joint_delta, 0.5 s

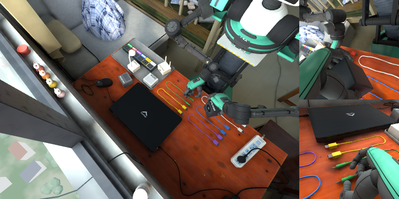R joints 70 32 -95 120 11 -92 143, 463 -7 17, 34 38 -86, 76 -65 1, 16, tips 17 26 106, 17 69 108, 6 44 74, -10 40 66, -21 39 60. L joints 96 44 -86 86 124 -88 -86, 478 130 147, 1 0 -100, 61 79 0, 59, tips 16 -10 124, 22 -84 125, 4 -84 125, -12 -83 122, -27 -82 109. Torso joints 212. Base. Camera 906 104 878, -26 -31 -91, -71 70 -3

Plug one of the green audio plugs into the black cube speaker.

R491494482479483517514501t500500500m500500499r500500499l500500500 L500500501500500500500485t503442476i499536491m500518496r500509499l500502500 B500500500
